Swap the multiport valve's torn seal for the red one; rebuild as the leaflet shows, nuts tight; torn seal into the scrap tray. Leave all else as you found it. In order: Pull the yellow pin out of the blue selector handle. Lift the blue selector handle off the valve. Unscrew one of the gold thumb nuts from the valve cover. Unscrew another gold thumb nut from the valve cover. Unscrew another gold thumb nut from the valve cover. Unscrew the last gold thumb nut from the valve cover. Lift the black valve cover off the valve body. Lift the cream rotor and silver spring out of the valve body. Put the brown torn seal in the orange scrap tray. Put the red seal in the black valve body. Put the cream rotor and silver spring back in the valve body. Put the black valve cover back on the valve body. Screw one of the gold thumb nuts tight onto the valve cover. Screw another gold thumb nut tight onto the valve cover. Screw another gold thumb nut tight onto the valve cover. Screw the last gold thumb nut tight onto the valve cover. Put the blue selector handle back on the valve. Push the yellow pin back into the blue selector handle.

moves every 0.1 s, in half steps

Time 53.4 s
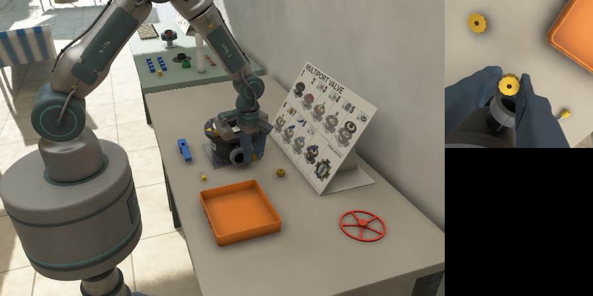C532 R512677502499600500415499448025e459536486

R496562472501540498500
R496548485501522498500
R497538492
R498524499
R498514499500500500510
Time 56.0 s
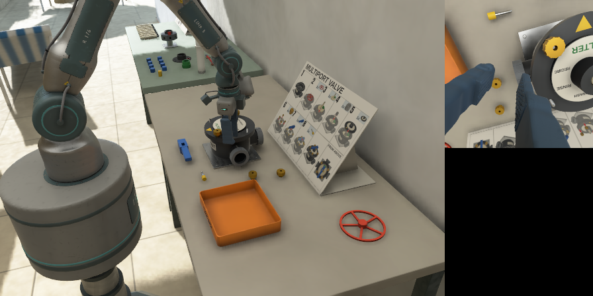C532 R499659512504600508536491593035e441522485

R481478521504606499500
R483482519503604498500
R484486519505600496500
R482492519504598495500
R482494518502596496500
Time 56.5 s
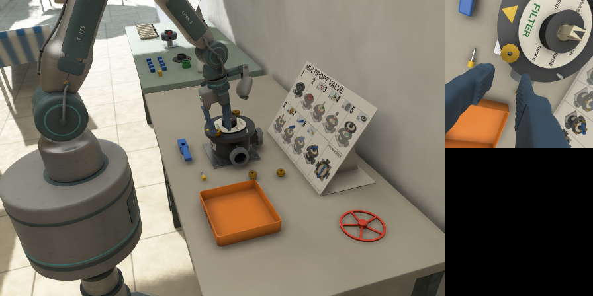C532 R495656517512599504593487534035e433519487

R483496516501594496500
R482502514500590496500
R483510513500578498500
R488520509500558498500
R494530502499530498500
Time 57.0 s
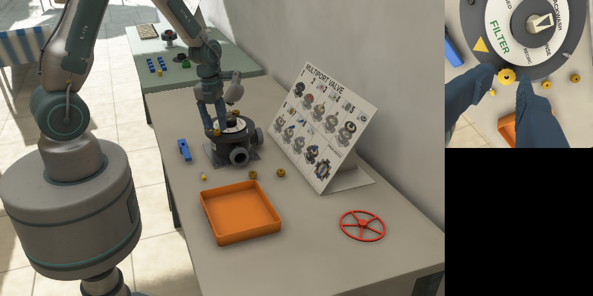C532 R491659522514599493590484460035e433520493

R497530499500510500500
hold
hold
R496496497
hold
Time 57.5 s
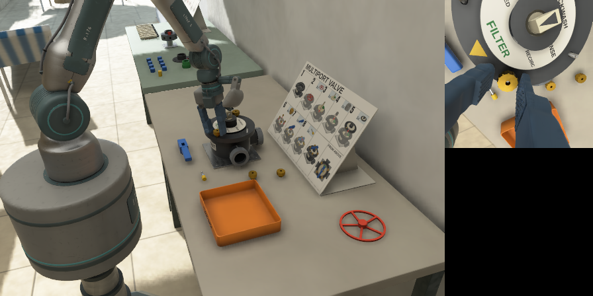C532 R491663522514599493589484458035e435522495

R497500499500500500494
R495500498
R493500499500500500465
hold
hold
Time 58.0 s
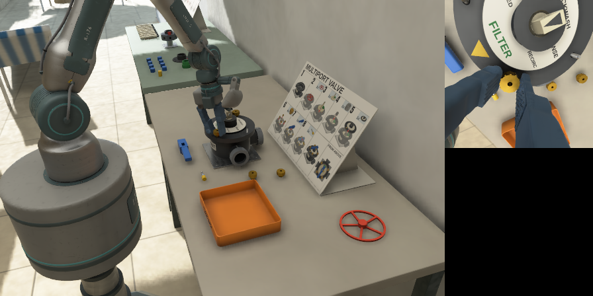C532 R490663522514599493589484458025e435522495

hold
R498498501500482500500
R500498504500444500500
R500498509500414500500
R497498510500406500500
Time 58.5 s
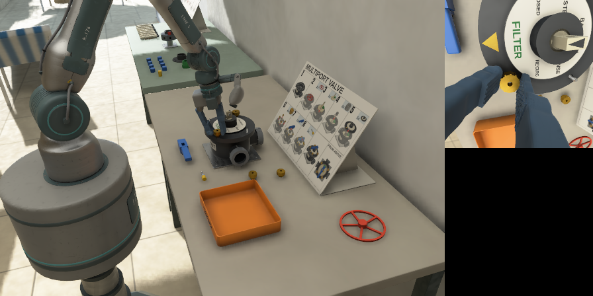C532 R491663523516599500599484501025e435521494

R495498509500408502500
R494498510500408502500
R492498509500410500500
R489498506500408500500
R490498506500414500510
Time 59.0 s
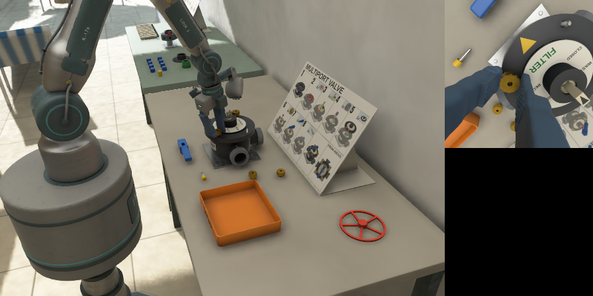C532 R489663526510599512565484574025e436521491

R492498504500446500504
R494498500500480500500
R496498498500496500500
hold
hold
R493498497
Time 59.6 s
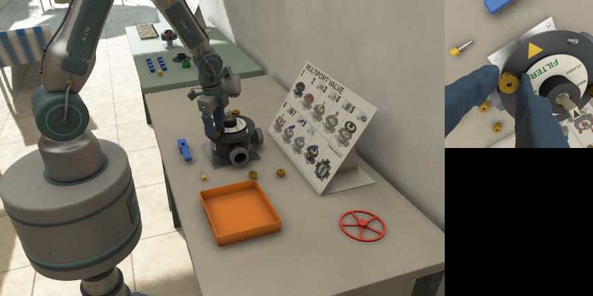C532 R489663526508599513552484584029e436521491

R478498501
R465500506
R477500516
R501500519
R540498498
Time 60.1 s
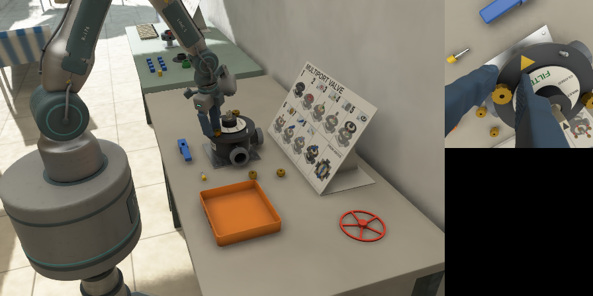C532 R485663530508599513552484584030e435521493

R561498471
R544496461
R503496470
R457496499
R434496525
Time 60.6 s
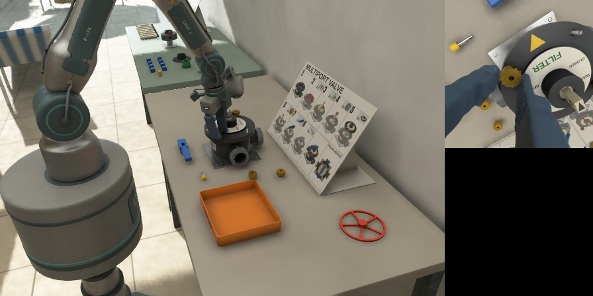C532 R489663526509599514552484584029e437521490

R451498531
R492498523
R540498498
R561498471
R544498461
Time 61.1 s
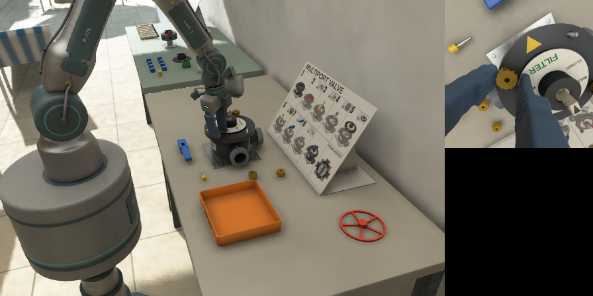C532 R492663526507599513552485584030e438522492

R503498470
R457496499
R433496527
R449496532
R492498523
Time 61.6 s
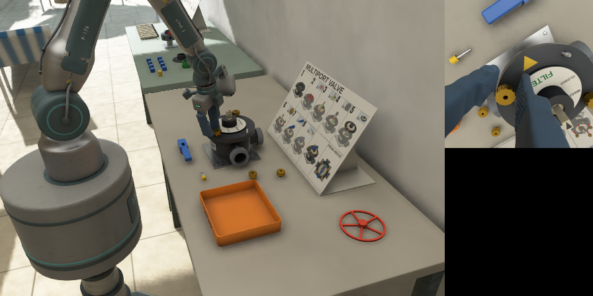C532 R485663530509599513552484584029e434520492

R540498498
R561500471
R544498461
R503496470
R456496500
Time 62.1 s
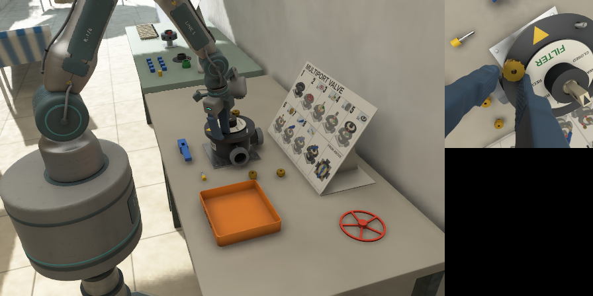C532 R493663524509599514552484584029e438522490

R432496525
R449498532
R492500523
R540498498
R561498471
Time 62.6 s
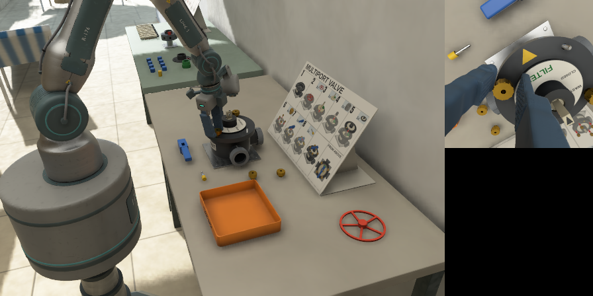C532 R489663528508599513552485584032e436522493

R542498462
R505498469
R472496488
R459496505
R461498504
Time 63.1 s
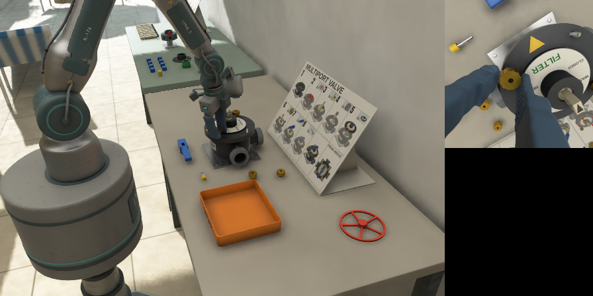C532 R490663526509599514552484584029e436521490

hold
hold
R488498487
R486498488
R476498495
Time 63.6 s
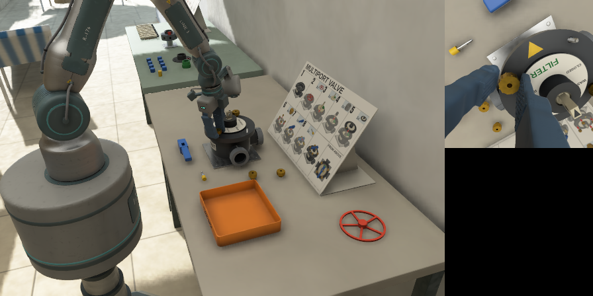C532 R489663526509599514552483584029e436521490

R469498505
R480498517
R503498520
R532498504
R549500482
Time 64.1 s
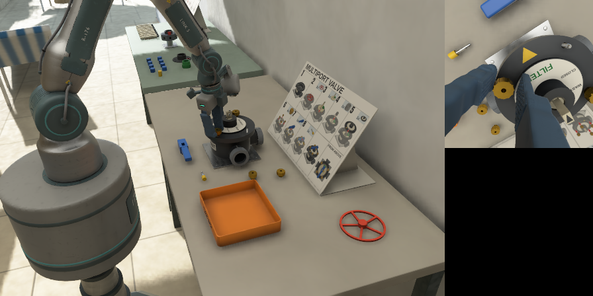C532 R488663529508599513552485584032e436522492

R533500471
R503498473
R479496491
R471496508497498500500
R476498508485498511500
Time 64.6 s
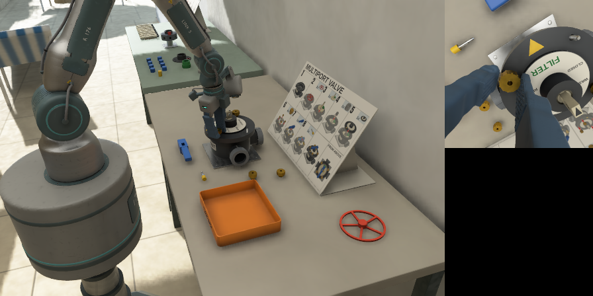C532 R489663526508599511552486584029e437521491

R488498501474500516471
R498500497479500512500
hold
hold
R499496498500492500500
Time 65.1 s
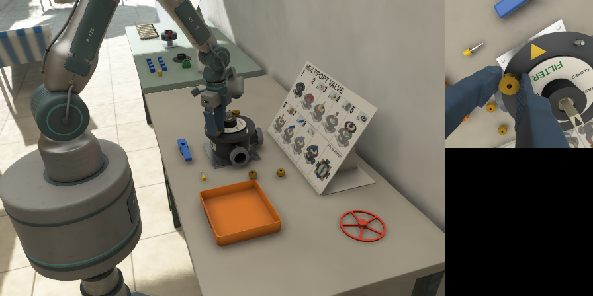C532 R488663526500600500552500585025e439524495

R496496500500452500500
R489496502500410500500
R487496501500388500500
R487496499500384500500
R488496496498384500500
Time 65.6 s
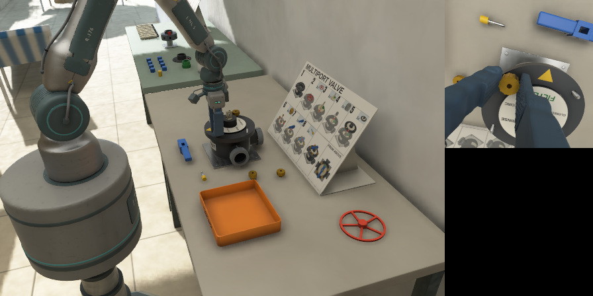C532 R486663526500600500468500595025e438523495

R489496495498382500500
R490496493500382500500
R492496491500384500500
R494496489499384498500
R496496488500384500500
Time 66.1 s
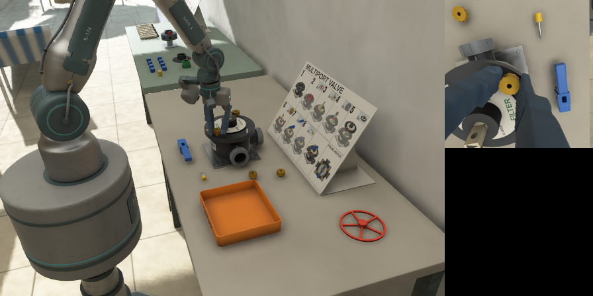C532 R484663524500600500401500515025e436522494

R499496488500382500500
R501498488500382500500
R502498490500384500500
R504498491500384500500
R507496493500384500500
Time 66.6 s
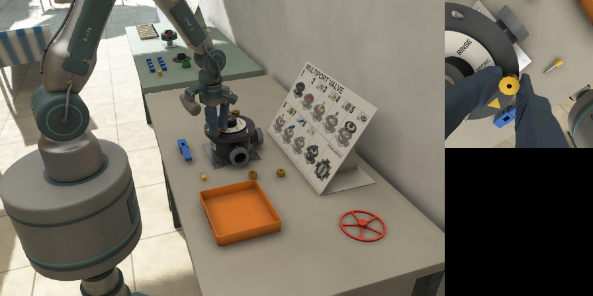C532 R485663521500600500440500420025e437522492

R509496495500384500500
R508498498500384500500
R508498499500390500500
R504494500500430500500
R498490500
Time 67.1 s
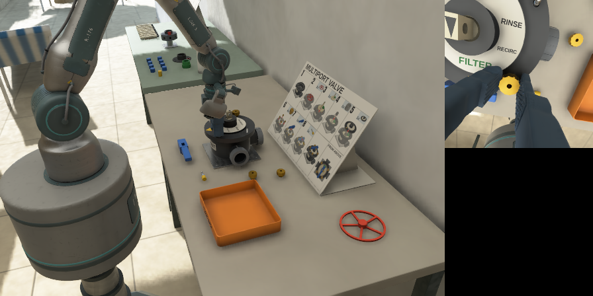C532 R488663520500600500521500402025e438523492

R496490499
hold
hold
R498486498500500500500
R499476496500504500500
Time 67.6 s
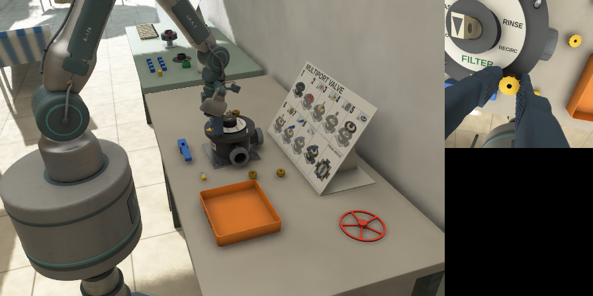C532 R488661520500600500521500402025e437522492

R510476490500520500500
R524484480500542500500
R541498468500568500500
R552512457500590500500
R562520450500602498500
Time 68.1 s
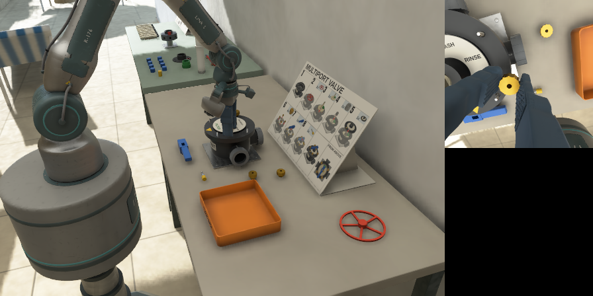C532 R498660513499600500464499407025e441523488

R563522449499606498500
R562528450501608497500
R563536450500608497500
R562542450498608499500
R563544450500606500500
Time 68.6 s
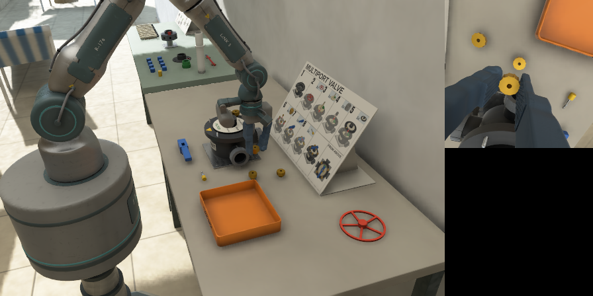C532 R515670500499600500402499481025e455532484

R562546452501606498500
R561544451500608498500
R559542453500604498500
R555542455499598496500
R544538464498580496500
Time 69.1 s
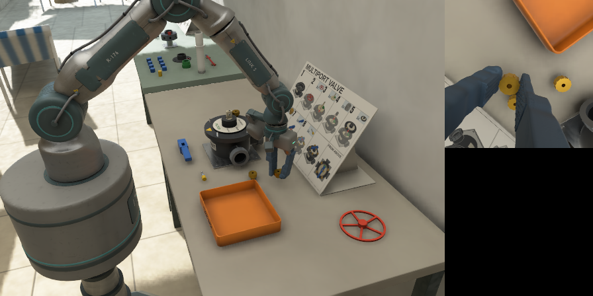C532 R532683488499600500427500569025e469545478

R533534474499558498500
R518532487499532499500
R504530495
R497522500
R497512500501500498510
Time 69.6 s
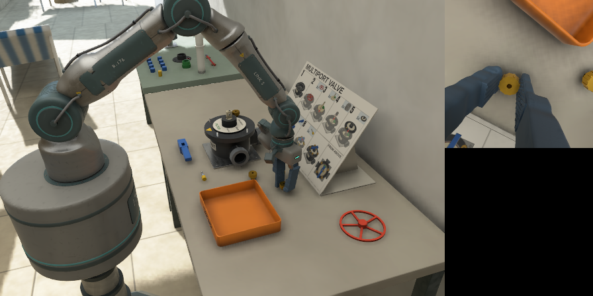C532 R535690485500600499443500582025e475553477

hold
hold
R499498502
hold
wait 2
R496486502
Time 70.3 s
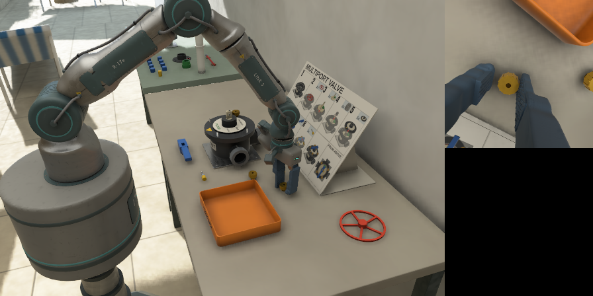C532 R535691485500600500443500582035e475553477

R494472505
R491456513500506500500
R487446525502514501500
R480442547503526502500
R472442567503536502500
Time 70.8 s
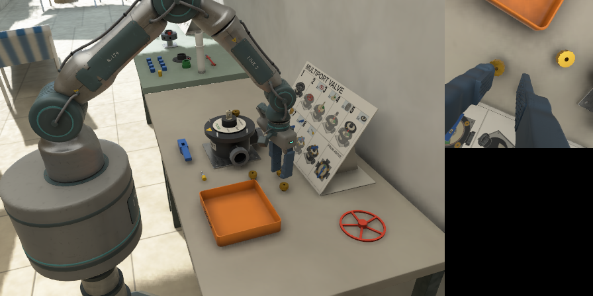C532 R532679493500600501455499589035e469546479

R466442579504542502500
R466440581505546502500
R467440582506546502500
R468440581506546501500
R467442582506546501500
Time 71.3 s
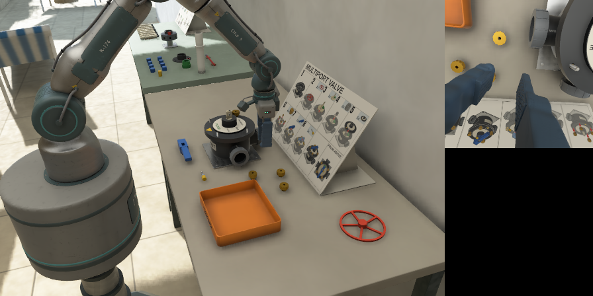C532 R524665513500600505492495600035e458536487

R467442582506546500500
R466444583506548500500
R466448585506548499500
R466452585506548499500
R465454587508550498500
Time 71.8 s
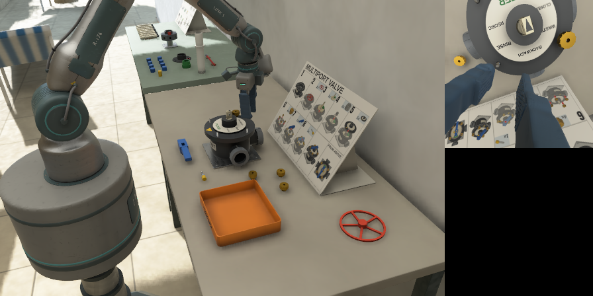C532 R514650538505599509540490591035e446529495

R464472589507552497500
R465494588505552497500
R469522578506544498500
R476538563506536498500
R483546537503524497500
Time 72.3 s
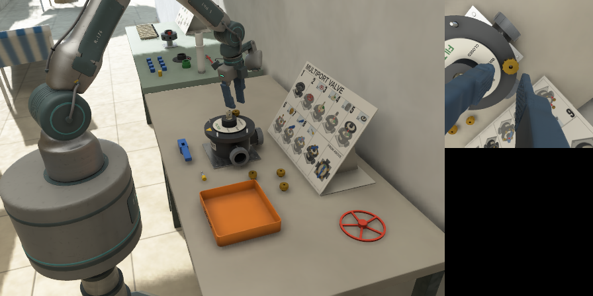C532 R507654559511599510572485568035e441530505

R491544516501512498500
R495540503
R497536498
R498520496
R500506497
